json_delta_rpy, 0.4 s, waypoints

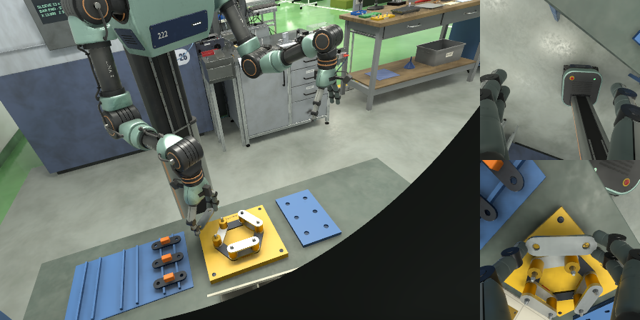R 407 -277 71, 1 0 -100, -35 93 0, 81, tips 0 -50 146, 12 49 146, -12 47 147. L 496 260 210, 0 0 -100, 0 -100 0, 126, tips 0 75 145, 12 -74 147, -12 -74 147. Base. Camera 937 -578 680, -61 55 -58, 73 67 -14

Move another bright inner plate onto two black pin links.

{"right": {"position": {"x": 48.8, "y": 5.4, "z": 17.7}, "rotation": {"roll": 0.1, "pitch": 0.2, "yaw": 8.0}, "grip": 0.52, "thumb": {"thumb_x": 0.0, "thumb_y": 12.6, "thumb_z": -0.3}, "index": {"index_x": 0.0, "index_y": -9.6, "index_z": 0.0}, "middle": {"middle_x": 0.0, "middle_y": -9.3, "middle_z": -0.1}}, "left": {"position": {"x": 1.2, "y": 0.2, "z": -0.7}, "rotation": {"roll": 0.0, "pitch": 0.1, "yaw": 0.0}}, "base": {"forward": 0.0, "left": -0.1, "turn_left": 0.0}}
